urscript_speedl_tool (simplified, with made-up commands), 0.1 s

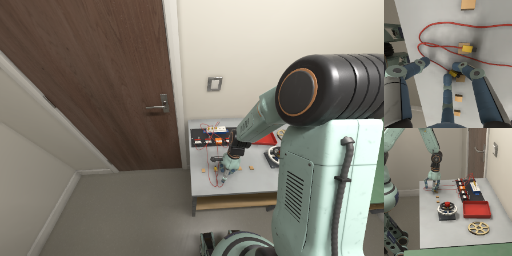R 181 665 287, -7 99 -14, 45 16 88, 37, tips 0 -48 147, 18 8 150, -11 5 146. Base. Camera 688, 0 74 68, 100 0 0

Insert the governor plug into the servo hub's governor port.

speedl(in_tool([-0.001, 0.014, -0.004, 0.00, 0.00, 0.00]), a=5)
rq_move(197)
set_thumb([0.000, 0.000, 0.000])
set_index([-0.011, -0.002, -0.006])
set_middle([0.000, -0.007, 0.010])
set_base([0.000, 0.000, 0.00])
